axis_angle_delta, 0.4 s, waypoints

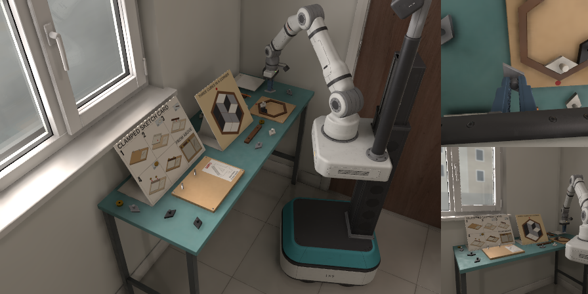R 378 -462 79, 0 0 -100, 37 93 0, 11. Base. Camera 413 1506 1231, 10 -77 -63, -99 -12 -1

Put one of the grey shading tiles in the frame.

position: 1.0 9.1 -0.6; rotation: 0.45 0.15 -0.88 0.7; gripper: 0.0
base: 0.0 0.0 0.0
